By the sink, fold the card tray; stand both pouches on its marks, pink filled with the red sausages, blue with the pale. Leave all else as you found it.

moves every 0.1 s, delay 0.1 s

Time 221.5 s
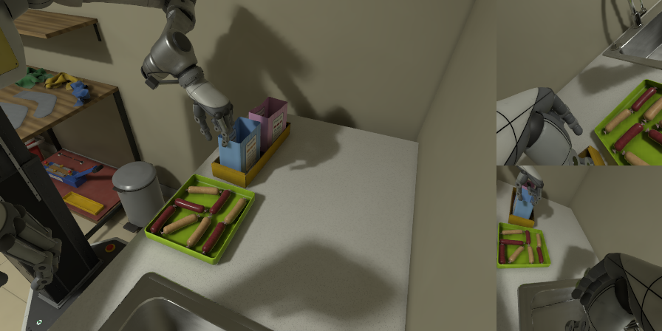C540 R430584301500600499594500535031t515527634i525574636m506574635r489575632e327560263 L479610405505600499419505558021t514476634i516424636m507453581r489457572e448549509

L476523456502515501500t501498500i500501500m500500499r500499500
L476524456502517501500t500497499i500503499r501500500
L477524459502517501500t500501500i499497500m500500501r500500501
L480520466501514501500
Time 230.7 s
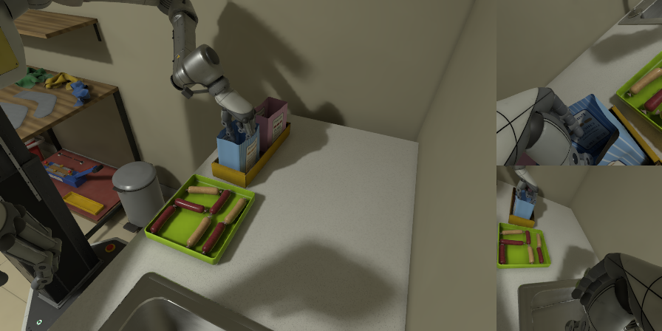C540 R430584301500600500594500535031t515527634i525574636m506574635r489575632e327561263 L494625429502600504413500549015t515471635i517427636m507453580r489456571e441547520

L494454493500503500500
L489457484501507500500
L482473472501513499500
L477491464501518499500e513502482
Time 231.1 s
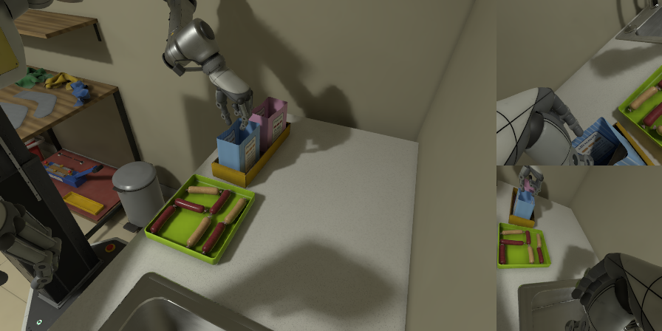C540 R430584301500600499594500535031t515527634i525574636m506574635r489575632e327561263 L491608424504600504417501555017t515473635i517426636m507453580r489456571e442538521

L474502460500520499500e514507479
L475504462500520499500
L477505467500519499500
L480507472500519499500
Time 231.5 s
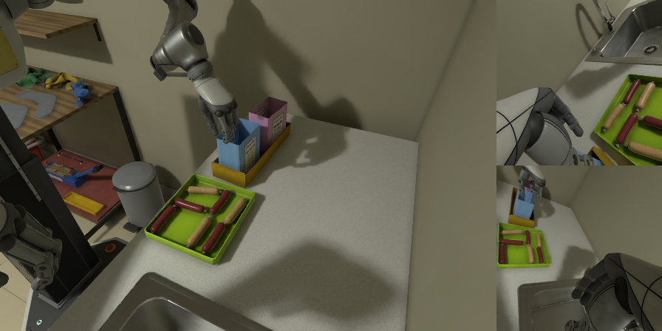C540 R430584301500600500594500535031t515527634i525574636m506574635r489575632e327561263 L483608410506600504433501574017t515473635i517426636m507453580r489456571e447540513

L484508477500520499500
L487510482500520499500
L490510486500519499500
L491511488500519499500
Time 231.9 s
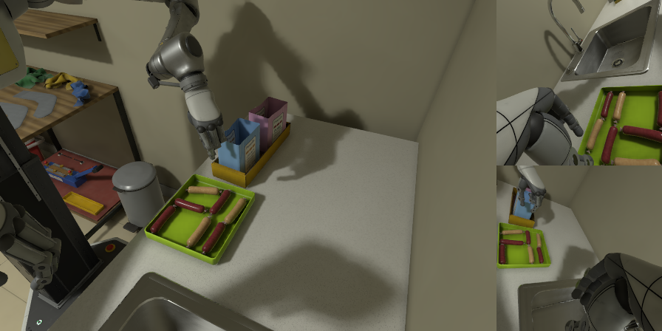C540 R430584301500600500594500535031t515527634i525574636m506574635r489575632e327561263 L476612399509600503457501590017t515473635i517426636m507453580r489456571e450542507

L491511488500519500500
L491511488500520500500
L490511488500520499500e510490482
L491511488500519499500e511487480
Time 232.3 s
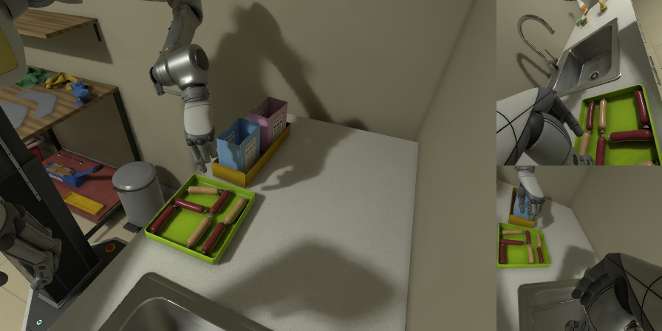C540 R430584301500600500594500535031t515527634i525574636m506574635r489575632e327561263 L472618393511599500488501599017t515473635i517426636m507453580r489456571e453540502

L491511488500519499500
L491511488500519499500
L491511488500519499500
L491511488500519499500
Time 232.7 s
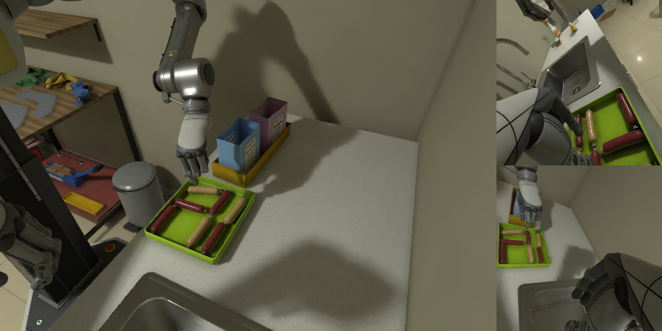C540 R430584301500600500594500535031t515527634i525574636m506574635r489575632e327561263 L469623387512599497516501599017t515473635i517426636m507453580r489456571e458535494

L492509490501516499500
L494506493501512499500
L496503497500507499500
hold
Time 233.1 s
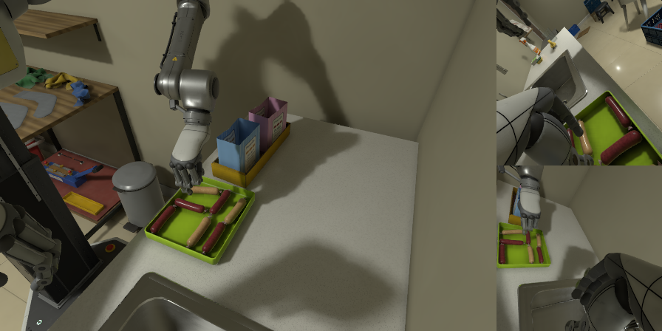C540 R430584300500600500594500535031t515527634i525574636m506574635r489575632e327561263 L467626384513599495535500594017t515473635i517426636m507453580r489456571e462529483

hold
hold
hold
hold
hold
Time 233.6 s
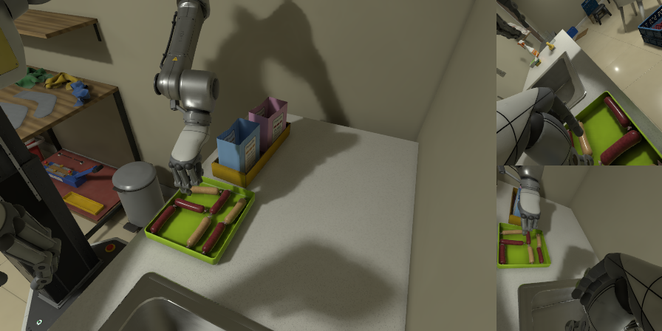C540 R430584301500600500594500535031t515527634i525574636m506574635r489575632e327561263 L467627383513599495538500593017t515473635i517426636m507453580r489456571e462529482

L497500501
L497500501
hold
hold
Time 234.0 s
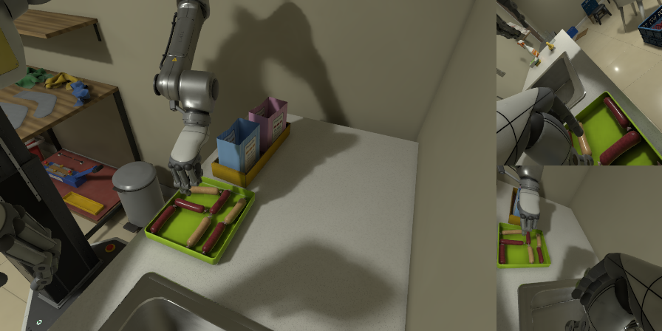C540 R430584300500600500594500535031t515527634i525574636m506574635r489575632e327561263 L466627383513599495538500593017t515473635i517426636m507453580r489456571e462529482

L499512501
L500526501501499501500
L500533501
L499531501
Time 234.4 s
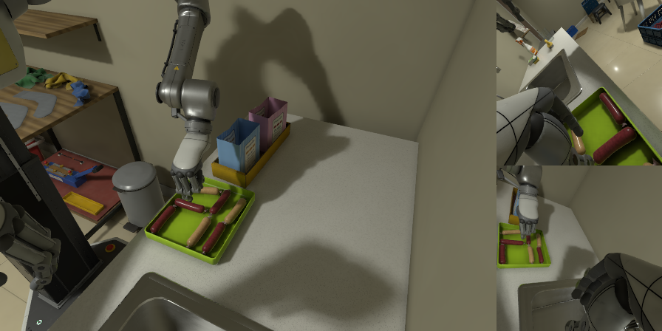C540 R430584300500600500594500535031t515527634i525574636m506574635r489575632e327561263 L466634383512599496537500593017t515473635i517426636m507453580r489456571e462532481

L499525501
L499517501
L499511502
L498508501
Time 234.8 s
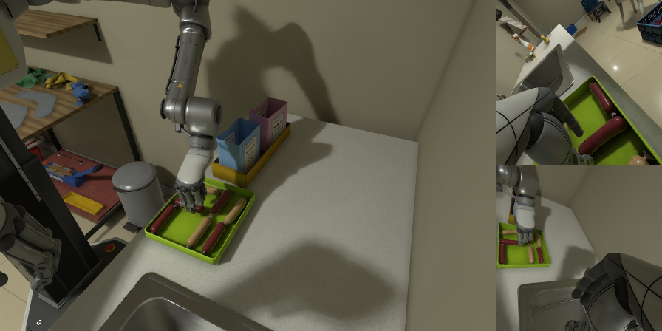C540 R430584300500600500594500535031t515527634i525574636m506574635r489575632e327561263 L467644384512599496537500593017t515473635i517426636m507453580r489456571e462540478

L498508501
L499507500
L499504500
hold
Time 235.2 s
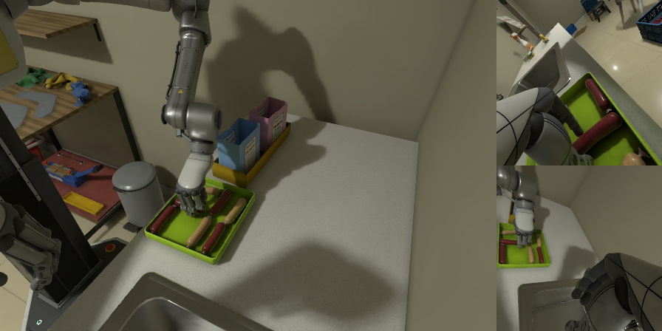C540 R430584300500600500594500535031t515527634i525574636m506574635r489575632e327561263 L467647383512599496537500593017t515473635i517427635m507453580r489456571e461543477

Lt500496500i499501500
Lt501493500i499504500
hold
Li501505500
Lt501495499m500500499r500500499
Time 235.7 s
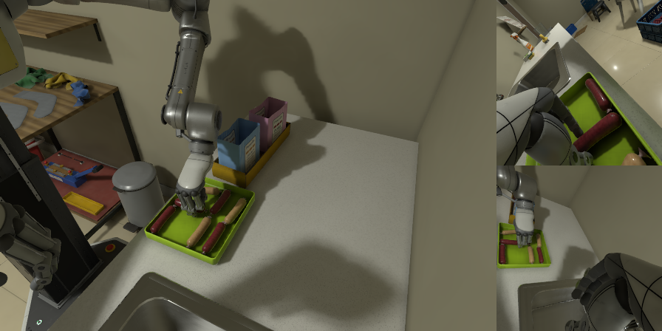C540 R430584301500600500594500535031t515527634i525574636m506574635r489575632e327561263 L467647383512599496537500593011t515469635i516430636m507453580r489456571e461543477

Lm500500498r500500498
Lt500496499i500503499m500500498
Lm500500498r500500498
L498500502
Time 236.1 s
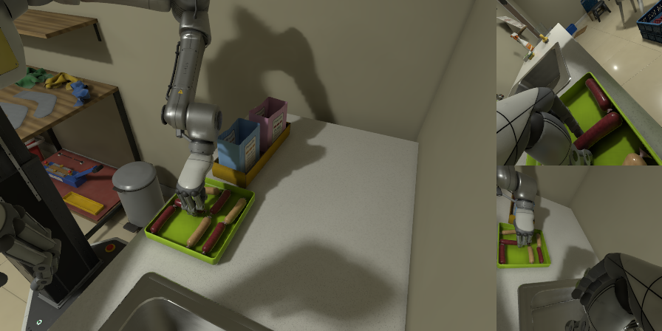C540 R430584300500600500594500535031t515527634i525574636m506574635r489575632e327561263 L467647383512599495537500593008t516466635i517432636m507453578r489456570e461543477

hold
hold
L498486501e502488500
L499471502e503478503
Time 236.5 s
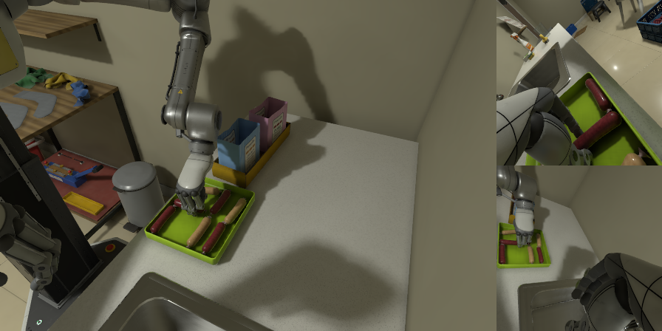C540 R430584300500600500594500535031t515527634i525574636m506574635r489575632e327561263 L467647383512599496537500593008t516466634i516431635m507453577r489456568e461543477

L500459503500497500500e501476512
L500458505500493500500e498482519
L502463508500487500500e495492524
L505471511500483500500e492503527
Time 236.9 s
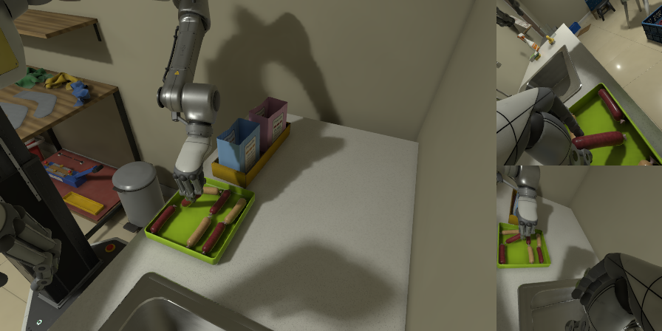C540 R430584300500600500594500535031t515527634i525574636m506574635r489575632e327560263 L467633384512599496532500595008t516466634i516432635m507453577r489456568e461535484

L507475512500481500500
L507477513499481500500
L507477512499481500500
L507477512500480500500
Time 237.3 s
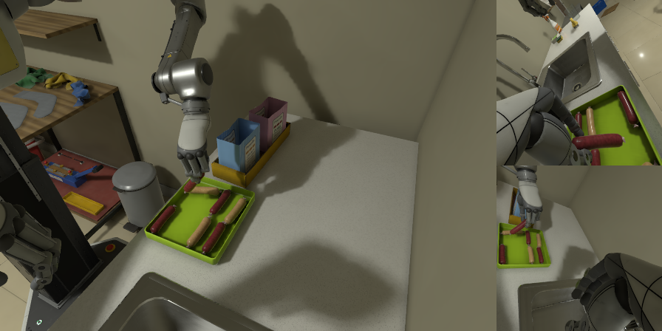C540 R430584301500600500594500535031t515527634i525574636m506574635r489575632e327561263 L470621389513599499506500600008t516466634i516431635m507453577r489456568e457537495

L506476512500480500500
L506477512500481499500
L506477512500481499500
L506477512500481500500
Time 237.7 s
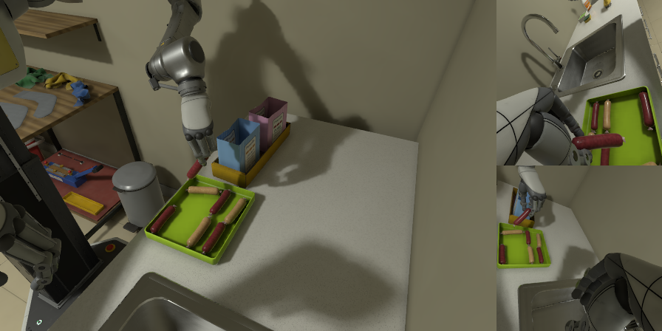C540 R430584301500600500594500535031t515527634i525574636m506574635r489575632e327561263 L473612394513599503478500598008t516466634i516431635m507453577r489456568e453538503

L507476512500481500500
L508477513501481500500
L510478517501481500500
L514479524500481500500e496485509
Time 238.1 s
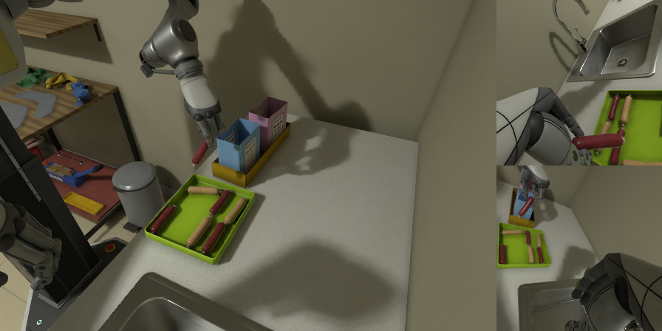C540 R430584301500600500594500535031t515527634i525574636m506574635r489575632e327561263 L477602399511599506451500587008t516466634i516432635m507453577r489456568e452536506

L520484534500484499500
L525491543500488499500t499498499
L529497548500491500500t499498499
L530498548501493500500t499497499
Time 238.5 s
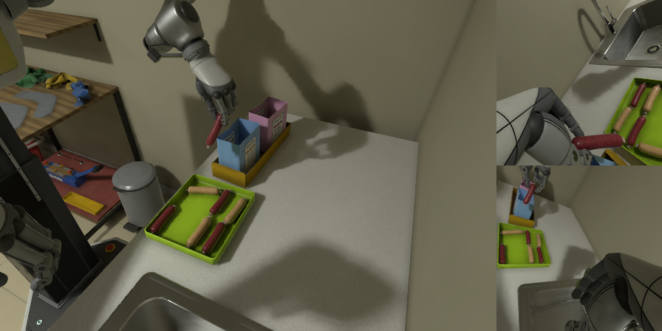C540 R430584300500600500594500535031t515527634i525574636m506574635r489575632e327561263 L485596413510599509432500574008t516466634i516432635m507453577r489456568e447530514

L530499547501494500500
L528499547500494500500
L528499547500494499500e484485518
L529499547500494499500e487484513
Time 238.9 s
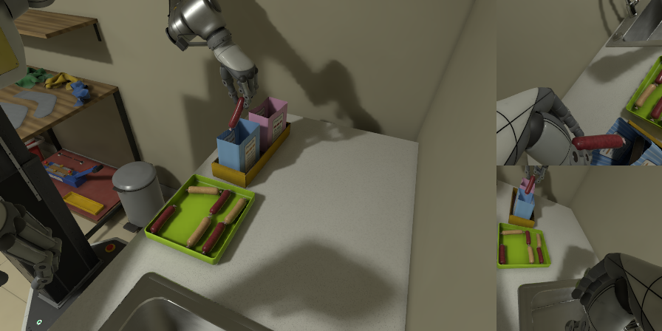C540 R430584301500600500594500535031t515527634i525574636m506574635r489575632e327561263 L497596433508599510426500567008t516466634i516432635m507453577r489456568e439524525

L529499547500494500500e489488510
L528499546501494500500
L523499539501494499500
L517499529500496499500
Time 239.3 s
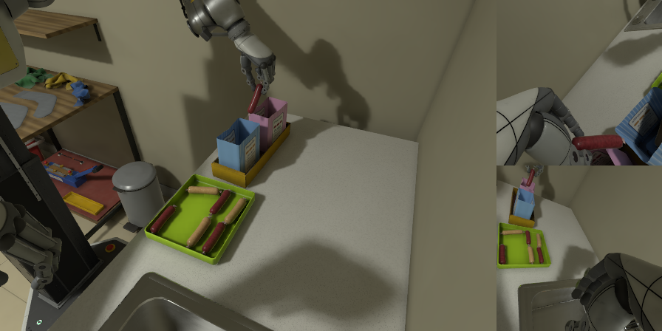C540 R430584301500600500594500535031t515527634i525574636m506574635r489575632e327561263 L508596451508599510421500561008t516466634i516432635m507453577r489456568e433518530

L508499516500498500500
L502498505
hold
hold
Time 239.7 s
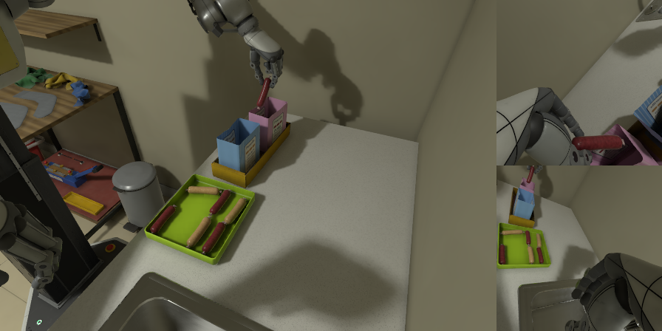C540 R430584301500600499594500535031t515527634i525574636m506574635r489575632e327561263 L515596461507599511418500557008t516466634i516432635m507453577r489456568e432517531

hold
hold
hold
hold
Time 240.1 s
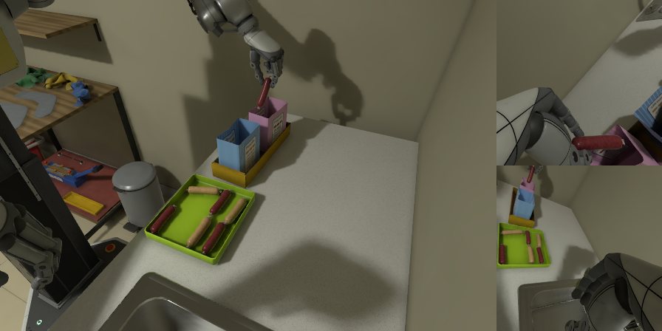C540 R430584301500600500594500535031t515527634i525574636m506574635r489575632e327561263 L515596461507599511418500557008t516466634i516432635m507453577r489456568e432517531

hold
L499515500500499499500
L499532502
L499543502
L499545501
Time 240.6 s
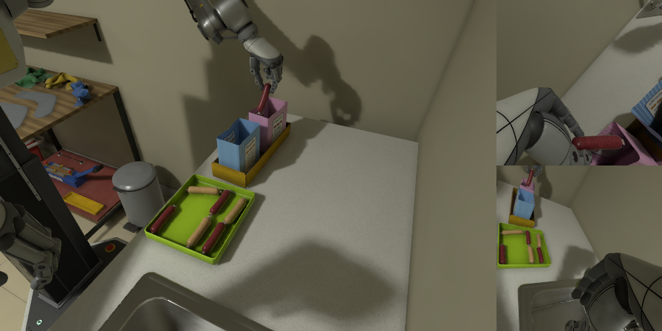C540 R430584301500600500594500535031t515527634i525574636m506574635r489575632e327561263 L515602461508599511417500556008t516466634i516432635m507453577r489456568e433520531

L499541500
L498533500
L498525500
L498520500e505514494
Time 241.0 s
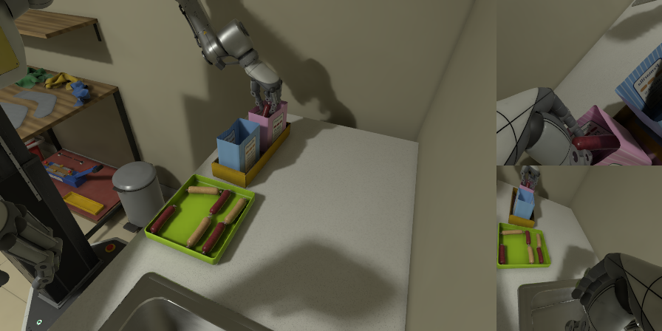C540 R430584301500600499594500535031t515527634i525574636m506574635r489575632e327561263 L515620462508599511417500556008t516466634i516432635m507453577r489456568e435532529

L498511500t500499500i500501500
Lt500502500i500498500m500500502r500500502
Lt499505500i500496500r500500503
L499498500i500496500m500500502
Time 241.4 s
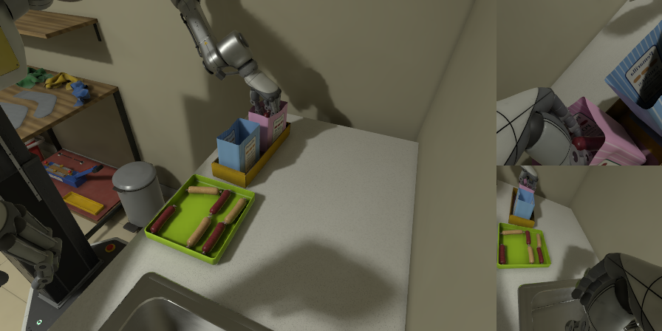C540 R430584301500600500594500535031t515527634i525574636m506574635r489575632e327561263 L515625462508599511417500556009t516467634i516431635m507453578r489456569e435535528

Lm499500502
hold
hold
hold
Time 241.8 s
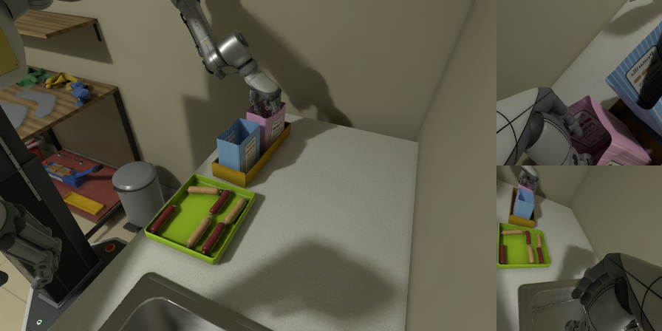C540 R430584301500600500594500535031t515527634i525574636m506574635r489575632e327561263 L515625462508599511417500556015t515471634i517427635m506453580r489456571e436535528

L499483500t500502500i500498500
L498466499
L495455492
L490456483
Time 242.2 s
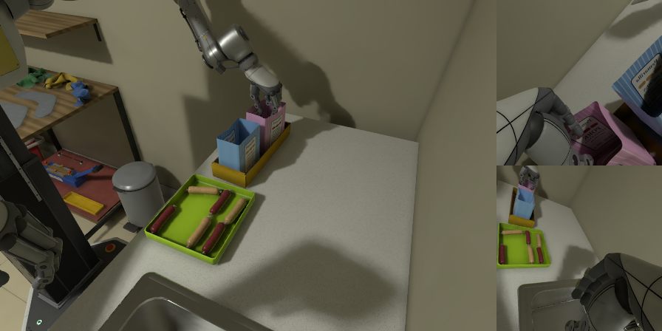C540 R430584301500600500594500535031t515527634i525574636m506574635r489575632e327561263 L515621462508599511417501556016t515472634i517426635m506453581r489456571e435531529

L484471469499499501500
L478489457
L476499451499499501500
L476501450e519518478
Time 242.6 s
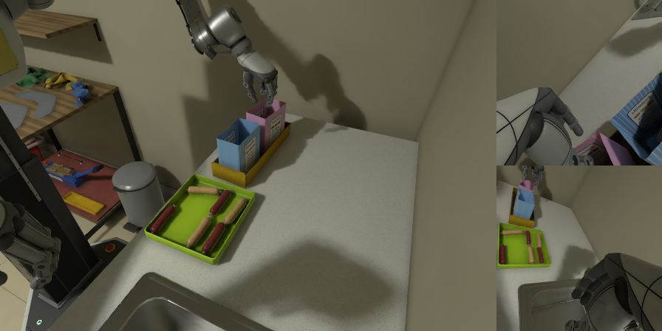C540 R429584301500600499594500535031t515527634i525574636m506574635r489575632e327561263 L509607449508599510417501556018t515473634i517426635m506453581r489456571e436527528

L476502451499499501500e520518475
L475501451e520519473
L475502451499499501500e520521470
L475501450e520521467
